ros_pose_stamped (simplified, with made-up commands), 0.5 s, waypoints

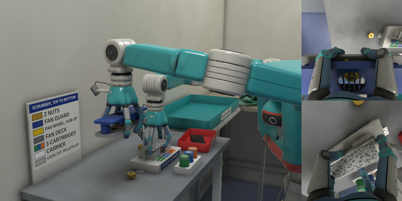R 517 7 860, 0 -1 -100, -98 19 0, 46, tips 0 -30 122, 76 0 121, 0 30 122, -77 0 121. L 590 260 984, 0 0 -100, 38 -92 0, 60, tips 0 37 122, 31 0 121, 0 -37 121, -36 0 121. Base. Camera 446 1161 1251, 7 -98 -20, -100 -7 -1
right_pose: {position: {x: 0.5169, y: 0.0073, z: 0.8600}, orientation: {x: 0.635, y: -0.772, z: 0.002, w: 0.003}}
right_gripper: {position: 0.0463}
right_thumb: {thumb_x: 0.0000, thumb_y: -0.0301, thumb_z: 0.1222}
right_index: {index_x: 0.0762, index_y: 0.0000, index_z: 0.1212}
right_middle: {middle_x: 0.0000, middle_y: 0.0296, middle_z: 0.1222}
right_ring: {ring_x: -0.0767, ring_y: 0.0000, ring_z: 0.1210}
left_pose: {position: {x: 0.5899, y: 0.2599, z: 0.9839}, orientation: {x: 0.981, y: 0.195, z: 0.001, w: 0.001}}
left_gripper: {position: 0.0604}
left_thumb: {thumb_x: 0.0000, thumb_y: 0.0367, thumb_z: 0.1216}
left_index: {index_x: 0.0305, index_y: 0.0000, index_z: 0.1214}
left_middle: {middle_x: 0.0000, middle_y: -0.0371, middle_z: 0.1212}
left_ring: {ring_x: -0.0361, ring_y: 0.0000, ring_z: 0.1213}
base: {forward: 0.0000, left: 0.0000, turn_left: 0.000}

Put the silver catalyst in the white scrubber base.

right_pose: {position: {x: 0.5164, y: 0.0072, z: 0.8430}, orientation: {x: 0.635, y: -0.772, z: -0.001, w: -0.001}}
right_gripper: {position: 0.0315}
right_thumb: {thumb_x: 0.0000, thumb_y: -0.0029, thumb_z: 0.1086}
right_index: {index_x: 0.0759, index_y: 0.0000, index_z: 0.1214}
right_middle: {middle_x: 0.0000, middle_y: -0.0076, middle_z: 0.1012}
right_ring: {ring_x: -0.0759, ring_y: 0.0000, ring_z: 0.1214}
left_pose: {position: {x: 0.5897, y: 0.2598, z: 0.9849}, orientation: {x: 0.981, y: 0.195, z: 0.001, w: 0.001}}
left_gripper: {position: 0.0455}
left_thumb: {thumb_x: 0.0000, thumb_y: 0.0221, thumb_z: 0.1172}
left_index: {index_x: 0.0164, index_y: 0.0080, index_z: 0.1173}
left_middle: {middle_x: -0.0040, middle_y: -0.0234, middle_z: 0.1185}
left_ring: {ring_x: -0.0169, ring_y: 0.0090, ring_z: 0.1165}
base: {forward: -0.0001, left: 0.0000, turn_left: 0.000}
